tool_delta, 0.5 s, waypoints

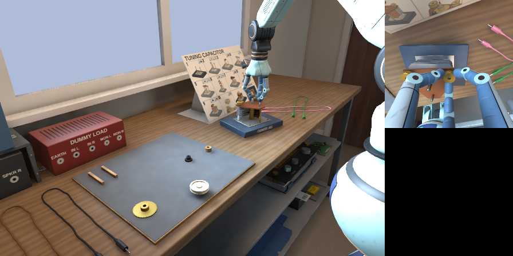R 248 324 1024, 0 100 0, 100 0 1, 20, tips 0 -18 146, 16 9 146, -15 8 145. Base. Camera 1234, -1 40 91, 100 3 0

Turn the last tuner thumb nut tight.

R500499498500500580487t500502499i497498499m502499499 B500500500
